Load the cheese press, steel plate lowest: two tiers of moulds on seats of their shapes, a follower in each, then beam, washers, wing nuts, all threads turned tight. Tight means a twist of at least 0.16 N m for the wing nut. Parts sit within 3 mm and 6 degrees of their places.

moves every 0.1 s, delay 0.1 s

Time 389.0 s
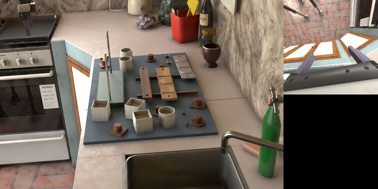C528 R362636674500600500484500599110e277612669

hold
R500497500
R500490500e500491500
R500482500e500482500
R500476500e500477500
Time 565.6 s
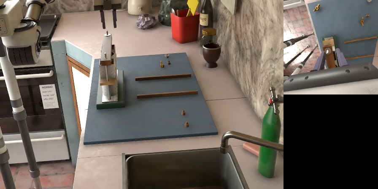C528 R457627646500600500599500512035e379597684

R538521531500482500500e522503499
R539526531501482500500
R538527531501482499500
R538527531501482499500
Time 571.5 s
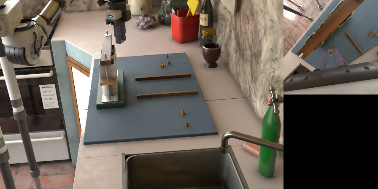C528 R468628602501600501546499589024e412591672

R476487453e522492482
R479497459e525500484
R483506467e524506488
R491512481
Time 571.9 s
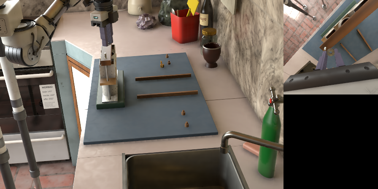C528 R457625582501600500546499589024e424590664

R496513493
R499508499
R500503500
hold
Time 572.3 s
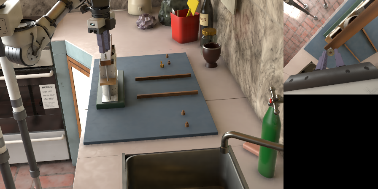C528 R456628580500600500546500589024e425591663

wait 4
R500501500
R500503500
R500504500
R500505500
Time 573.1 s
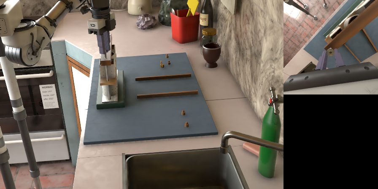C528 R456629580500600500546500589024e425591664

R500506500
R500506500
R500505500
R500505500
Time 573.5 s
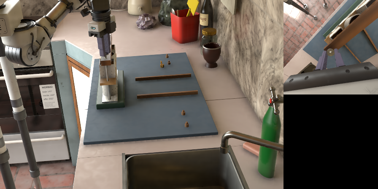C528 R456632580500600500546500589024e425592664

R500506500
R500506500
R500506500
R500505500
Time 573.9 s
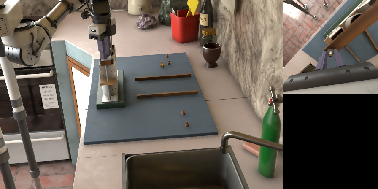C528 R456634580500600500546500589024e426593664

R500505500
R500505500
hold
R500502500
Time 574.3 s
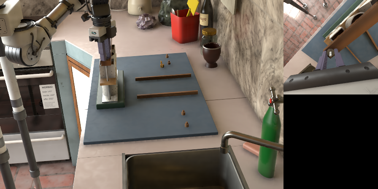C528 R456636580500600500546500589024e426594665

hold
hold
R500500500
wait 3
R500500500
